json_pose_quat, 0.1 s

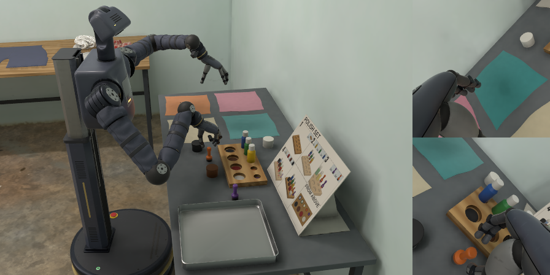R 463 -36 91, 0 0 -100, 93 38 0, 38, tips 15 20 124, 24 73 125, 7 72 126, -10 40 66, -21 39 60. L 489 310 242, 0 0 -100, -100 8 0, 96, tips 15 12 123, 21 -106 124, 4 -106 125, -13 -107 122, -28 -104 102. Base. Camera 473 -1658 1070, -1 86 -50, 100 1 -1
{"right": {"position": [0.463, -0.036, 0.091], "rotation": [0.000, 0.558, 0.830, 0.000], "gripper": 0.038, "thumb": [0.015, 0.020, 0.124], "index": [0.024, 0.073, 0.125], "middle": [0.007, 0.072, 0.126], "ring": [-0.010, 0.040, 0.066], "little": [-0.021, 0.039, 0.060]}, "left": {"position": [0.489, 0.310, 0.242], "rotation": [0.000, 0.677, -0.736, -0.001], "gripper": 0.096, "thumb": [0.015, 0.012, 0.123], "index": [0.021, -0.106, 0.124], "middle": [0.004, -0.106, 0.125], "ring": [-0.013, -0.107, 0.122], "little": [-0.028, -0.104, 0.102]}, "base": [0.000, 0.000, 0.000]}

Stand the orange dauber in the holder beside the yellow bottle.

{"right": {"position": [0.463, -0.037, 0.073], "gripper": 0.033, "thumb": [0.015, 0.022, 0.124], "index": [0.024, 0.071, 0.125], "middle": [0.007, 0.070, 0.126], "ring": [-0.010, 0.040, 0.065]}}
